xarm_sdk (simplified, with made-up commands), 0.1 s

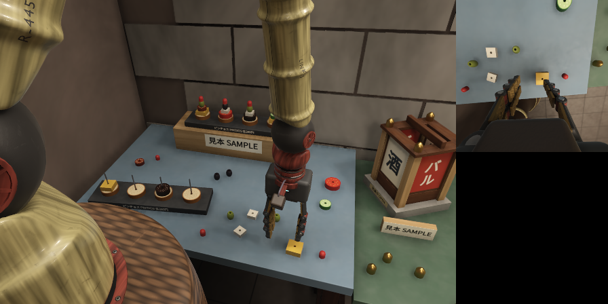R 465 -182 65, 0 1 -100, 0 -100 -1, 55. Base. Camera -76 -282 685, 75 32 -58, 36 -93 -5
arm.set_servo_cartesian([465.1, -182.2, 65.2, -179.3, -0.2, 0.1])
arm.set_gripper_position(351)
base.move(0.0, 0.0, 0.0)

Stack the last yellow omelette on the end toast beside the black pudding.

arm.set_servo_cartesian([464.6, -206.8, 55.4, -179.7, -0.6, -0.8])
base.move(0.2, 0.0, 0.0)
